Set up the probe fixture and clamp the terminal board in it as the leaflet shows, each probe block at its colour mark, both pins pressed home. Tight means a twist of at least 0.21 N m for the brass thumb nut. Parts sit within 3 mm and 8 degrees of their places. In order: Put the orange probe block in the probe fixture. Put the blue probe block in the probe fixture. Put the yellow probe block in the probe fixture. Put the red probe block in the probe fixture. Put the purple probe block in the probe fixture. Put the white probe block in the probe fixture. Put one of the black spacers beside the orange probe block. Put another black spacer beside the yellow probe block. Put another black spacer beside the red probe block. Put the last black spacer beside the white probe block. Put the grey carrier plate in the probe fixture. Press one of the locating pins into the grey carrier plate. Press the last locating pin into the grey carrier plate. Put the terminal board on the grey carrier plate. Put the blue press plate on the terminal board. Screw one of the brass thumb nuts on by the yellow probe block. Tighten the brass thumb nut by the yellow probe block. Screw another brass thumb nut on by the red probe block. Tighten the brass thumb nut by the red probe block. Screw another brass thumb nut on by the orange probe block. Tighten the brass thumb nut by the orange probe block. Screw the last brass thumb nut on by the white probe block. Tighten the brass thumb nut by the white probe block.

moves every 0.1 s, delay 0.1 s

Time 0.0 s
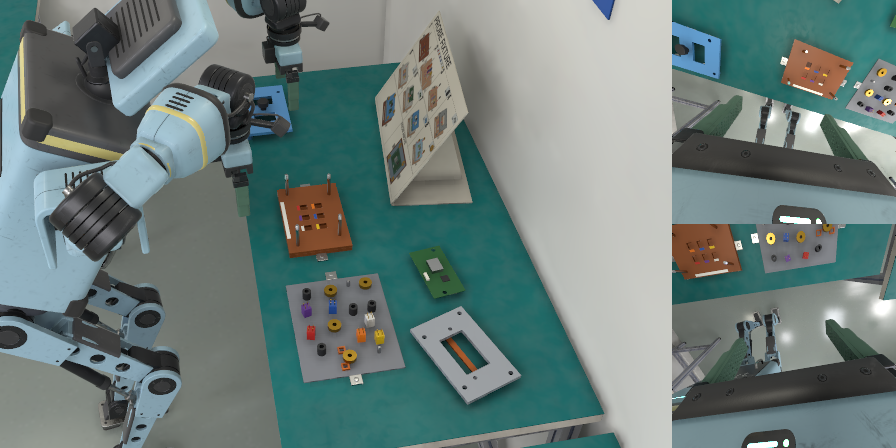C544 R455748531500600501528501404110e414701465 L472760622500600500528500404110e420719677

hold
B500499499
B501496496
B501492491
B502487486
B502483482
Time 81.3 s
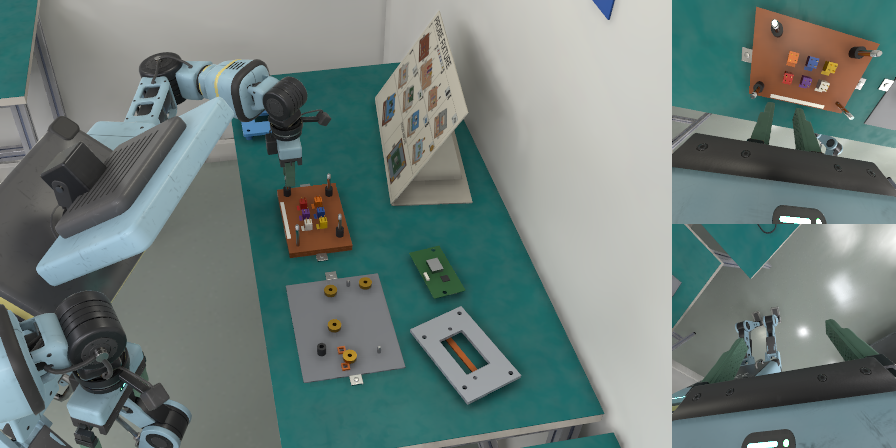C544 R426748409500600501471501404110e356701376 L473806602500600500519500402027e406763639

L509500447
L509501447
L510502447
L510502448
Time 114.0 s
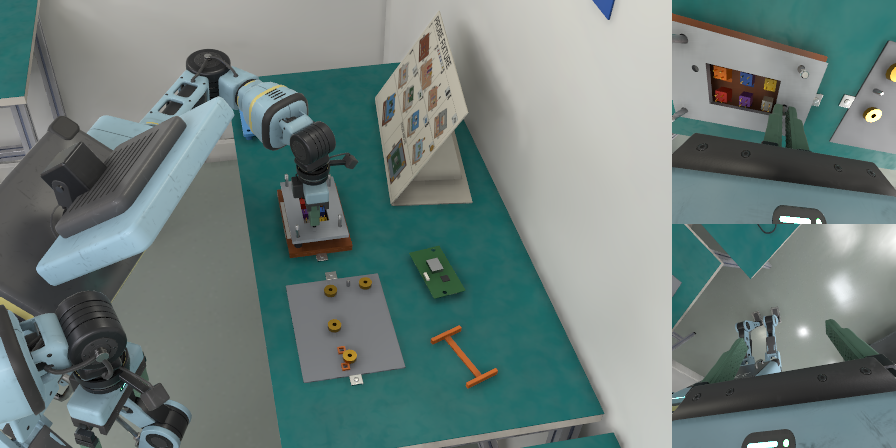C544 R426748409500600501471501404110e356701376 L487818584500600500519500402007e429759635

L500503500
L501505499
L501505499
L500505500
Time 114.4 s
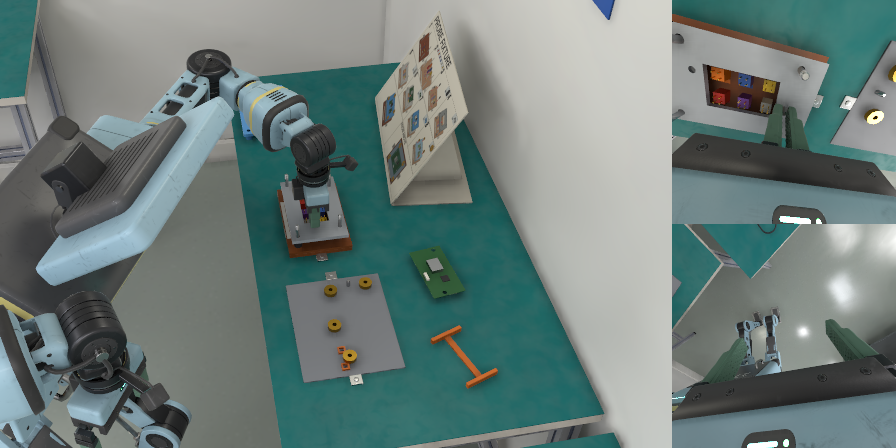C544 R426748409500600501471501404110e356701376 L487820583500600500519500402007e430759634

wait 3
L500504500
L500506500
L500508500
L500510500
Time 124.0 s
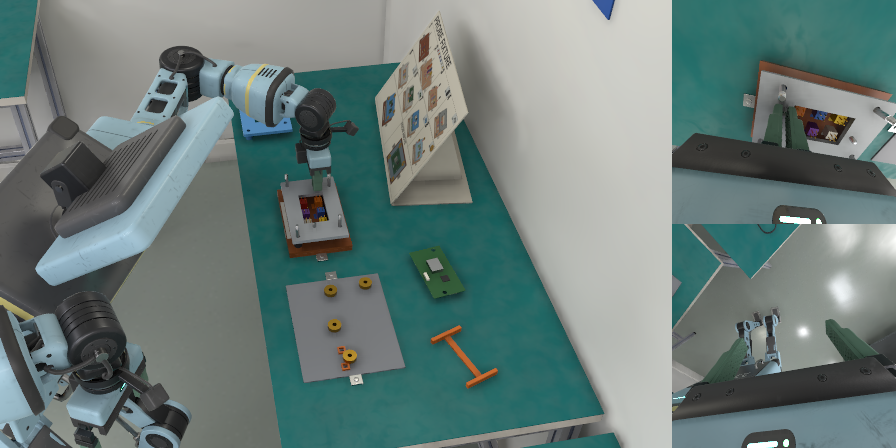C544 R426748409500600501471501404110e356701376 L488820614500600500519500402007e414760638

L500504500
L500506500
L500508500
L500509500
L500509500
L500508500
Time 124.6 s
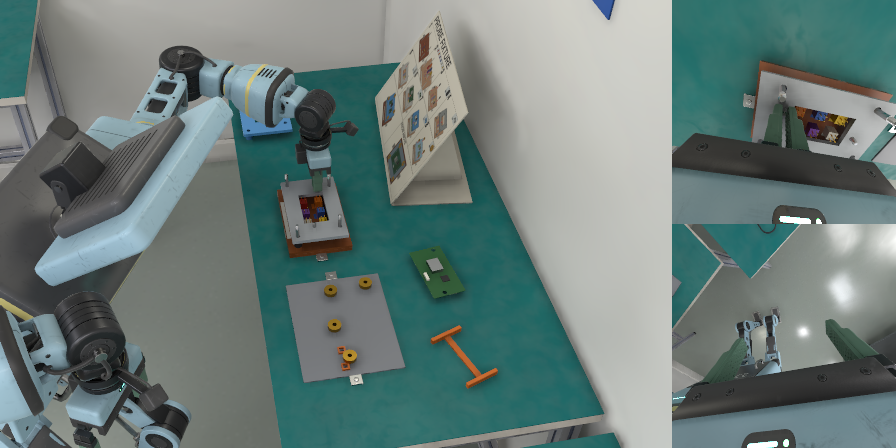C544 R426748409500600501471501404110e356701376 L488820614500600500519500402007e415759638

L500505500
L500501500
L500499500
L500497500
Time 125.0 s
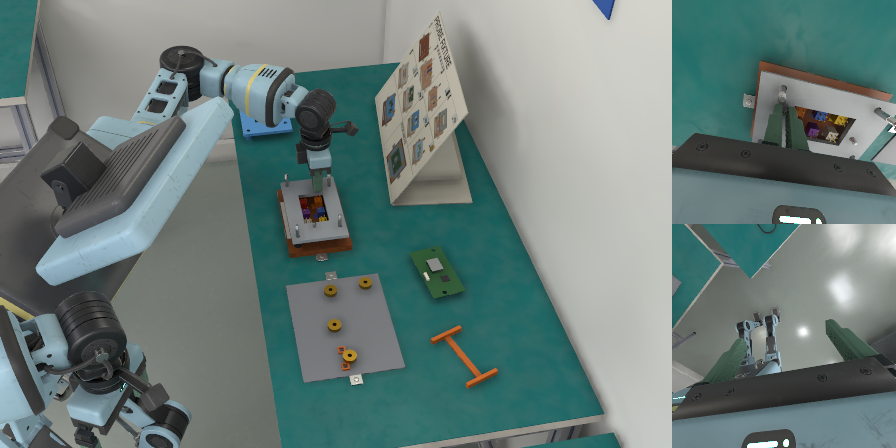C544 R426748409500600501471501404110e356701376 L488820614500600500519500402007e415759638

hold
hold
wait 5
L500501500
L500502500500501500511
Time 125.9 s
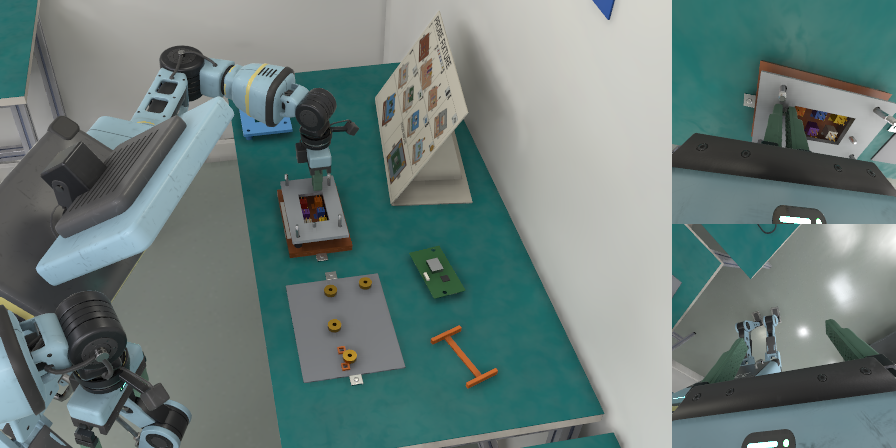C544 R426748409500600501471501404110e356701376 L488820614500600500519500402007e415759638

hold
L500501500500500500500
hold
L500499500
L500494500
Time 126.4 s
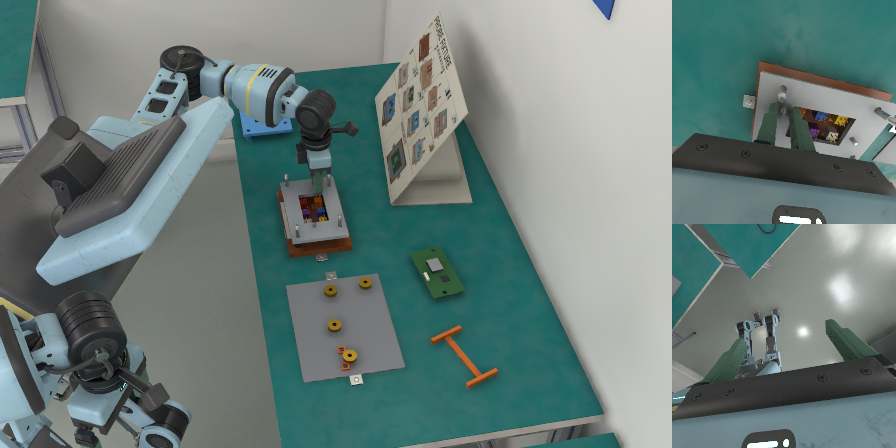C544 R426748409500600501471501404110e356701376 L488820614500600500519500402018e415759638

L501488499e502503500
L505480495e506503499
L512474490500499500524e515502498
L522477482500498500500
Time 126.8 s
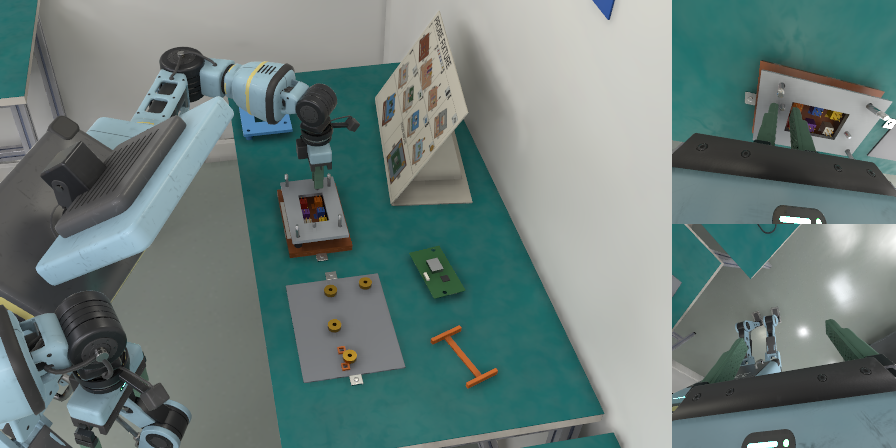C544 R426748409500600501471501404110e356701376 L489815613500600500519500402018e415760638

L531485474500498500500
L537495468500498500500
L539501466500497500500
L540503465500497500500
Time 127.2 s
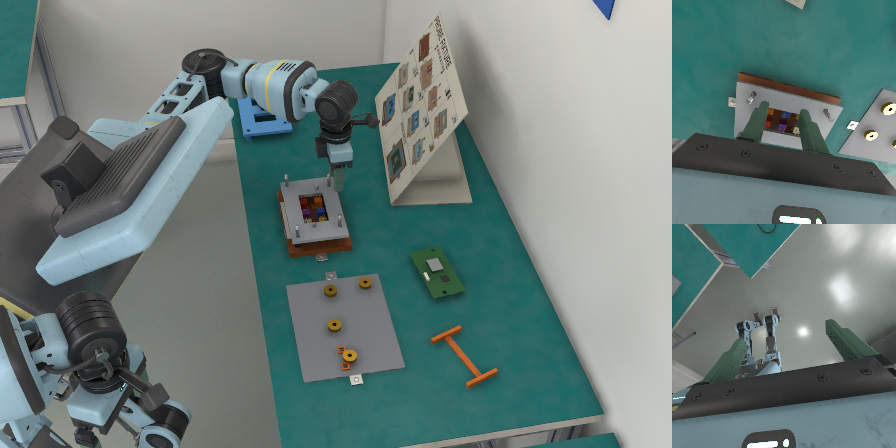C544 R426748409500600501471501404110e356701376 L501808603500600500522500402042e431759634

L540503465500497500500
L540503466
L540503466500498499500
L540504466500497499500e541498467
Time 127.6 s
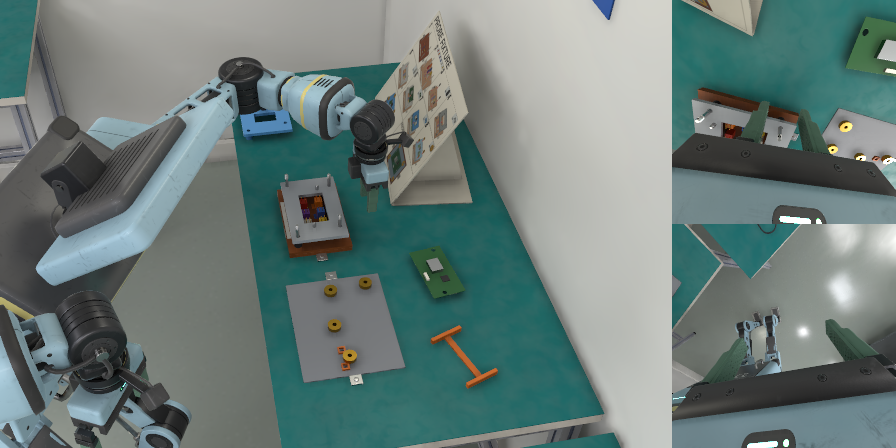C544 R426748409500600500471501404110e356701376 L518809588499600500526500403042e451758624

L540505466500497500500e538497464
L540505466500497499500e535498462
L539508467500498499500
L536511470500498499500
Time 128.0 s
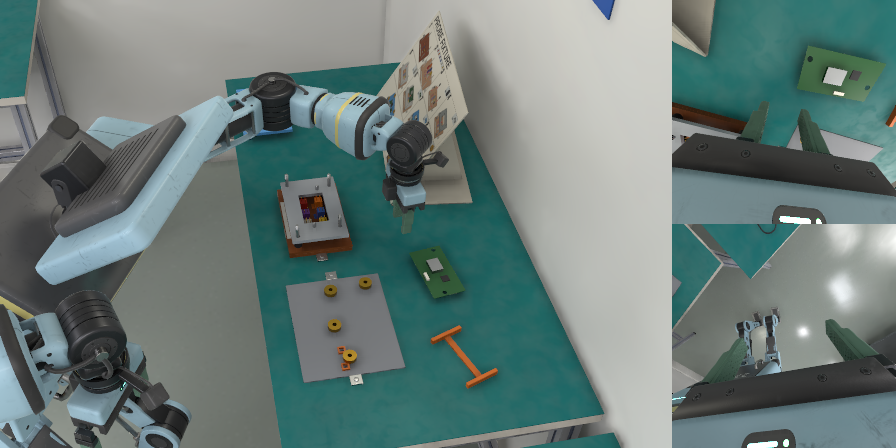C544 R426748409500600500471501404110e356701376 L536811573499600500530500405042e468758609

L532513474500498499500
L524516481
L516518487
L508516494
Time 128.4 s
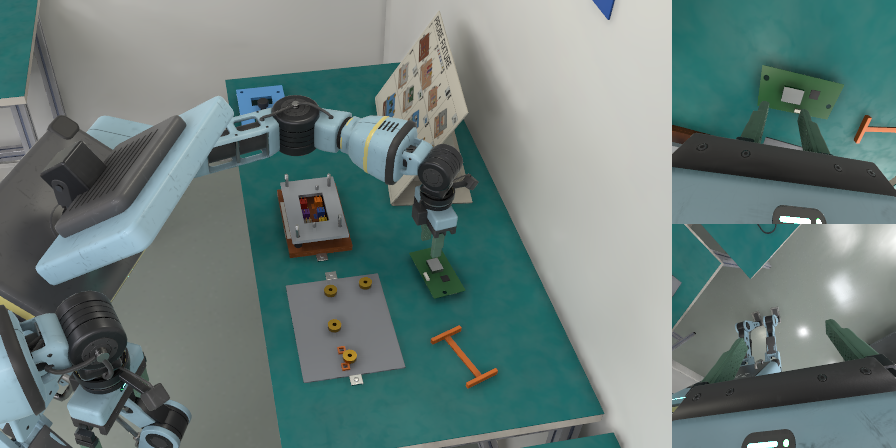C544 R426748409500600500471501404110e356701376 L549817562499600500532500405042e478760592

L503511498
L500506501500499500500
hold
hold
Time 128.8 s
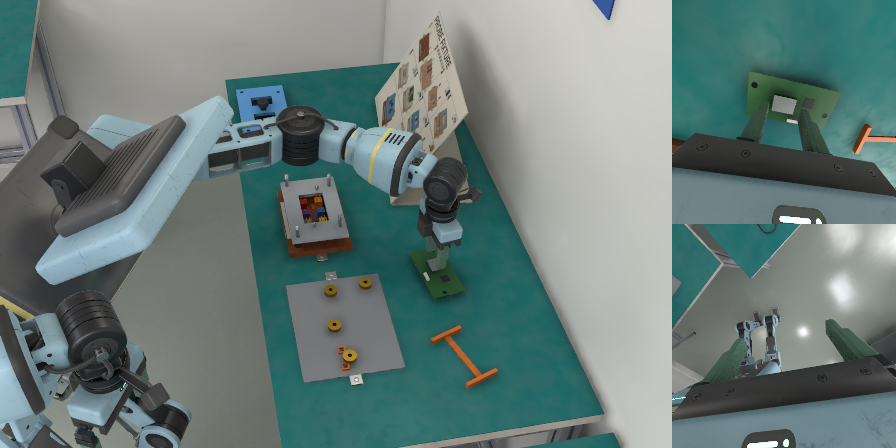C544 R426748409500600501471501404110e356701376 L551822560500600500533500406042e480763588

hold
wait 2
L500503500
L500506500
L500510500
